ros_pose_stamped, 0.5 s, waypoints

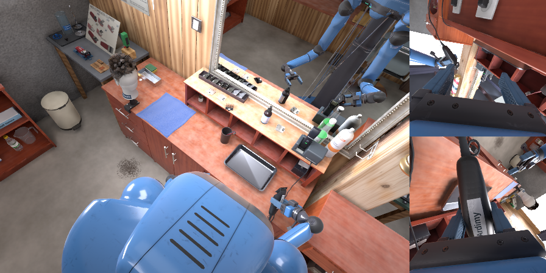R 476 -270 950, 44 69 -58, -58 71 41, 51. L 464 118 808, 39 -92 2, 92 38 -13, 94. Base. Camera -63 -3 2095, 53 18 -83, 41 -91 7
right_pose: {position: {x: 0.4761, y: -0.2700, z: 0.9496}, orientation: {x: -0.211, y: 0.863, z: 0.319, w: 0.331}}
right_gripper: {position: 0.0514}
left_pose: {position: {x: 0.4635, y: 0.1181, z: 0.8075}, orientation: {x: 0.350, y: 0.605, z: -0.433, w: 0.569}}
left_gripper: {position: 0.0936}
base: {forward: 0.0000, left: 0.0000, turn_left: 0.000}

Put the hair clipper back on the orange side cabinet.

right_pose: {position: {x: 0.5198, y: -0.4041, z: 0.9755}, orientation: {x: 0.078, y: 0.916, z: 0.281, w: 0.276}}
right_gripper: {position: 0.0418}
left_pose: {position: {x: 0.4636, y: 0.1179, z: 0.8082}, orientation: {x: 0.350, y: 0.604, z: -0.433, w: 0.569}}
base: {forward: 0.0000, left: -0.0005, turn_left: 0.000}
